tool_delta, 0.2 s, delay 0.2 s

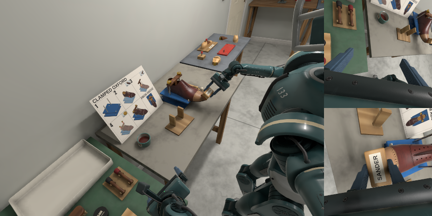R 230 666 860, -66 75 -5, -66 -55 50, 43. L -43 557 252, -17 68 71, 75 -38 55, 110. Base. Camera 1634, -6 66 74, 100 9 0

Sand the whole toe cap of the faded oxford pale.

R486498494494523512490 L500500500 B500500500
